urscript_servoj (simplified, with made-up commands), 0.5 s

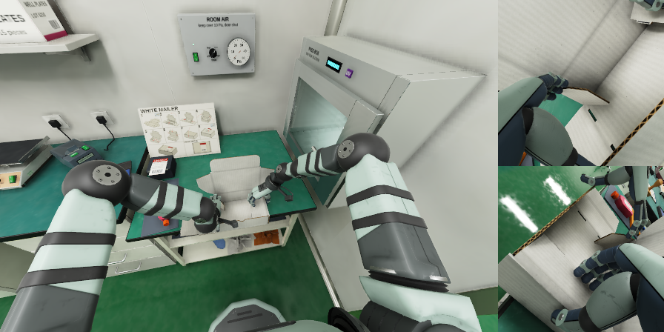R joints 110 17 15 84 -16 -30 -89, 514 -130 854, 0 -5 -100, 5 100 -5, 45, tips 13 11 104, 17 68 106, 3 70 105, -10 69 102. L joints 107 6 42 109 44 39 4, 494 53 849, 8 -1 -100, -99 7 -8, 81, tips 12 31 89, 17 -110 90, 3 -112 90, -10 -111 88. Torso joints 757. Base. Camera 132 -16 1492, 69 -12 -71, -17 -99 0
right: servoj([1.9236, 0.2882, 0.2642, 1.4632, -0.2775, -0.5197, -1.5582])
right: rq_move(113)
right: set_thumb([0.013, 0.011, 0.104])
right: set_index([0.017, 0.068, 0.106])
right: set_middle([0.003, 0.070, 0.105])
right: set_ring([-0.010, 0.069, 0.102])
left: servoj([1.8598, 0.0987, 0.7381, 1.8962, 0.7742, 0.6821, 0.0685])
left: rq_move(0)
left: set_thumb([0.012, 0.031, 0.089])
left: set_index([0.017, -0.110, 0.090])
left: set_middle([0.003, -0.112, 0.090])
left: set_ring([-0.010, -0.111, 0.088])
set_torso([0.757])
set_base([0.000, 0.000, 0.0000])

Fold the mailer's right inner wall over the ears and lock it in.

right: servoj([1.8652, 0.2790, 0.2681, 1.4103, -0.2887, -0.5199, -1.5641])
right: rq_move(254)
right: set_thumb([0.015, 0.052, 0.091])
right: set_index([0.017, 0.041, 0.099])
right: set_middle([0.003, 0.050, 0.102])
right: set_ring([-0.010, 0.058, 0.102])
left: servoj([1.8512, 0.1078, 0.7332, 1.8743, 0.7509, 0.6380, 0.0374])
left: set_thumb([0.013, 0.031, 0.089])
left: set_middle([0.003, -0.101, 0.096])
left: set_ring([-0.010, -0.111, 0.087])
